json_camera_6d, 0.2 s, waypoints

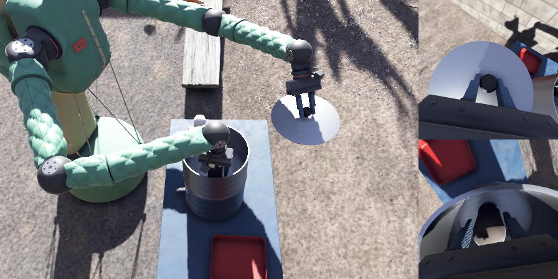R 22 111 1425, 1 61 79, -98 -16 13, 64. L 344 -97 1419, 19 94 27, -95 25 -19, 33. Base. Camera 2144, 0 -61 -80
{"right": {"position": [0.022, 0.111, 1.425], "rotation": [-0.202, 0.778, -0.594, -0.979, -0.157, 0.128], "gripper": 0.064}, "left": {"position": [0.344, -0.097, 1.419], "rotation": [0.250, 0.216, -0.944, -0.949, 0.250, -0.194], "gripper": 0.033}, "base": [0.000, 0.000, 0.000]}

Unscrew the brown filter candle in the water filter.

{"right": {"position": [0.022, 0.111, 1.425], "rotation": [-0.197, 0.780, -0.594, -0.980, -0.153, 0.124], "gripper": 0.039}, "left": {"position": [0.344, -0.097, 1.418], "rotation": [0.250, 0.213, -0.945, -0.949, 0.250, -0.195], "gripper": 0.021}, "base": [0.000, 0.000, 0.000]}
